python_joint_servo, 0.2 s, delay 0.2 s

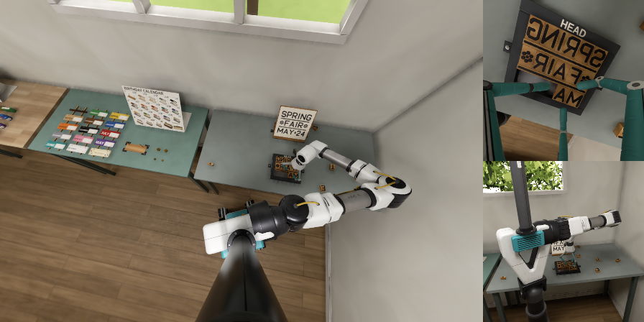R joints 72 96 -102 118 -104 64 -34, 278 -438 48, -1 -1 -100, -52 -85 2, 58, tips 0 -35 180, 31 17 180, -31 17 180. Torso joints 463. Base. Camera 29 -25 1122, 36 -8 -93, -24 -97 -1
arm.servo_j([1.260, 1.682, -1.776, 2.051, -1.809, 1.115, -0.598])
arm.gripper.move(0.058)
arm.move_thumb(0.000, -0.035, 0.180)
arm.move_index(0.031, 0.017, 0.180)
arm.move_middle(-0.031, 0.017, 0.180)
torso.move(0.463)
base.move(0.000, 0.000, 0.000)

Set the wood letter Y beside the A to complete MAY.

arm.servo_j([1.308, 1.624, -1.770, 1.722, -1.640, 1.119, -0.244])
arm.move_index(0.031, 0.018, 0.180)
